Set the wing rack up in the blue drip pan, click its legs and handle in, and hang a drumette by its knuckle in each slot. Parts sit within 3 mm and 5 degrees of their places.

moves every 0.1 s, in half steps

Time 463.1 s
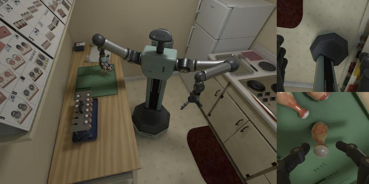C547 R410753575499599488583494445046t500468645i523602629m500531647r477603629e426644523 L615744436501600499403501476126t500576645i523426647m500426647r477426647e678663471

R502488504515594495500
R500488504515590495500
R501488503513582494500e522484473
R501490503509562496500
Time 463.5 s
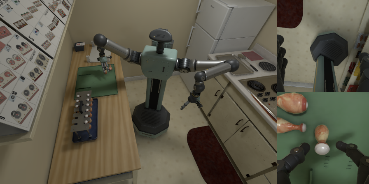C547 R410751576498600499534499406046t500468645i523602629m500531647r477603629e430640516 L615744436501600499403501476126t500576645i523426647m500426647r477426647e678663471

R501494503505540499500
R501496503503520499500
R501498503501506498500
hold
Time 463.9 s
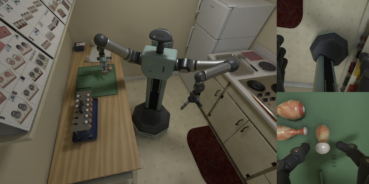C547 R410750576499600501521501402046t500468645i523602629m500531647r477603629e432640515 L615744436501600499403501476126t500576645i523426647m500426647r477426647e678663471

hold
Rt500504500m500497500
R502498501500498500500t500507500m500493500
Rt500510500m500490500
Rt500512500m500489500
